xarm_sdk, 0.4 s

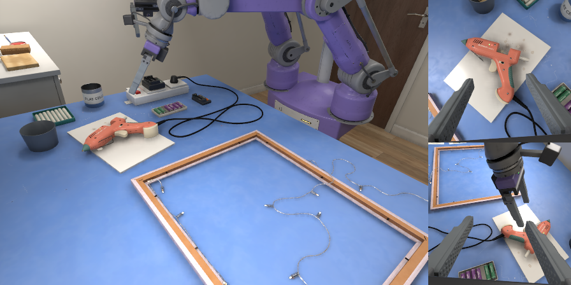R 551 -211 301, 27 75 -60, 95 -33 1, 80. L 659 -125 185, 40 -26 -88, -55 -83 0, 80. Camera 941 599 484, -52 -65 -55, -79 61 4
right.set_servo_cartesian([550.9, -211.2, 301.2, 178.9, -53.0, 71.8])
right.set_gripper_position(850)
left.set_servo_cartesian([659.1, -125.1, 185.1, -179.9, -28.3, -33.5])
left.set_gripper_position(850)

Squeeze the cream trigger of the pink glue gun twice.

finish()
